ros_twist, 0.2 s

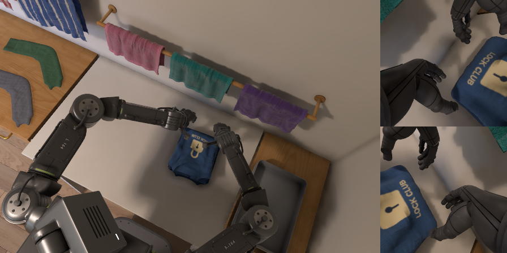R 630 -149 895, 0 -2 -100, 90 43 -1, 55, tips 12 6 105, 18 73 106, 3 73 105, -10 73 102, -23 75 92. L 622 -16 896, -1 2 -100, -96 27 2, 54, tips 13 -6 105, 18 -73 106, 3 -72 105, -11 -73 103, -23 -74 92. Base. Camera 118 -180 1999, 41 12 -90, 44 -90 8

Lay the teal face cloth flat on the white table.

right_twist: {linear: {x: -0.012, y: -0.027, z: 0.065}, angular: {x: 0.00, y: 0.00, z: 0.00}}
right_gripper: {position: 0.055}
right_thumb: {thumb_x: 0.000, thumb_y: 0.000, thumb_z: 0.000}
right_index: {index_x: 0.000, index_y: 0.000, index_z: 0.000}
right_middle: {middle_x: 0.000, middle_y: 0.000, middle_z: 0.000}
right_ring: {ring_x: 0.000, ring_y: 0.000, ring_z: 0.000}
right_little: {little_x: 0.000, little_y: 0.000, little_z: 0.000}
left_twist: {linear: {x: -0.014, y: 0.026, z: 0.063}, angular: {x: 0.00, y: 0.00, z: 0.00}}
left_gripper: {position: 0.054}
left_thumb: {thumb_x: 0.000, thumb_y: 0.000, thumb_z: 0.000}
left_index: {index_x: 0.000, index_y: 0.000, index_z: 0.000}
left_middle: {middle_x: 0.000, middle_y: 0.000, middle_z: 0.000}
left_ring: {ring_x: 0.000, ring_y: 0.000, ring_z: 0.000}
left_little: {little_x: 0.000, little_y: 0.000, little_z: 0.000}
cmd_vel: {linear: {x: 0.000, y: 0.000}, angular: {z: 0.00}}
